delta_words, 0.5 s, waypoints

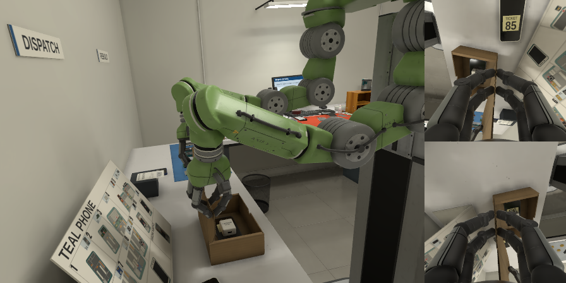R -86 329 811, 4 97 -25, 100 -4 1, 0, tips 18 -7 147, 18 8 146, -18 8 147, -18 -6 146. L -32 328 543, -6 97 24, -93 3 -36, 0, tips 18 8 147, 18 -7 147, -18 -7 147, -18 7 146. Base. Camera 1320, -2 29 96, 100 8 0

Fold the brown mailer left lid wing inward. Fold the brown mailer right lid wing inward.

R right 15 up 1 near 3 tipaway 1 cw 26 tipright 4t500507497i500491496m500490496r500507497 L right 13 away 9 tipaway 1 ccw 26 tipright 4t500492496i500508496m500510495r500492496 B500500500
